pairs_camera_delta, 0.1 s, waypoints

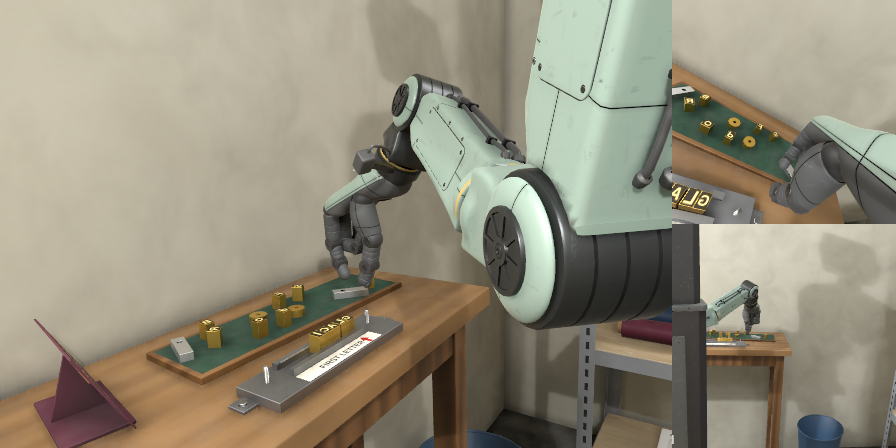R 27 70 767, 3 98 20, -63 -14 77, 12, tips 20 34 149, 21 78 150, 8 52 90, -13 48 79. Base. Camera 285, -6 -98 -19

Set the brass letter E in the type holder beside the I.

position x=+21 y=-11 z=+54 rotation rx=+0.7 ry=+0.7 rz=-0.2 thumb thumb_x=+0 thumb_y=+0 thumb_z=+0 index index_x=+0 index_y=+0 index_z=+0 middle middle_x=+0 middle_y=+0 middle_z=+0 ring ring_x=+0 ring_y=+0 ring_z=-1 | base forward=+0 left=+0 turn_left=+0.0
